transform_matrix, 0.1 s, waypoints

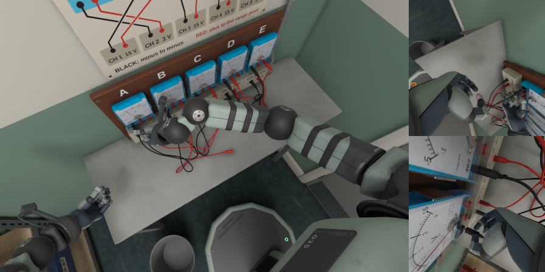R 632 79 139, 74 64 -22, -5 -27 -96, 3, tips 10 27 89, 15 49 92, 6 37 53, -8 36 47. L 537 234 168, 28 -96 -5, -3 -6 100, 11, tips 14 -23 90, 14 -56 92, 5 -36 62, -9 -34 55. Base. Camera 289 88 762, 29 -24 -93, -66 -75 -1
right matrix: 0.672 -0.055 0.738 0.632 -0.722 -0.266 0.638 0.079 0.161 -0.962 -0.218 0.139; gripper: 0.003; thumb: 0.010 0.027 0.089; index: 0.015 0.049 0.092; middle: 0.006 0.037 0.053; ring: -0.008 0.036 0.047
left matrix: 0.961 -0.028 0.275 0.537 0.273 -0.065 -0.960 0.234 0.044 0.998 -0.055 0.168; gripper: 0.011; thumb: 0.014 -0.023 0.090; index: 0.014 -0.056 0.092; middle: 0.005 -0.036 0.062; ring: -0.009 -0.034 0.055
base: 0.000 0.000 0.000

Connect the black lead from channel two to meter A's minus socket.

right matrix: 0.672 -0.054 0.739 0.596 -0.721 -0.275 0.636 0.068 0.169 -0.960 -0.224 0.147; gripper: 0.008; thumb: 0.013 0.025 0.090; index: 0.014 0.053 0.092; middle: 0.006 0.037 0.059; ring: -0.008 0.034 0.052
left matrix: 0.960 -0.036 0.276 0.537 0.273 -0.067 -0.960 0.235 0.053 0.997 -0.054 0.168; middle: 0.005 -0.037 0.061; ring: -0.009 -0.034 0.054
base: -0.001 0.000 0.001
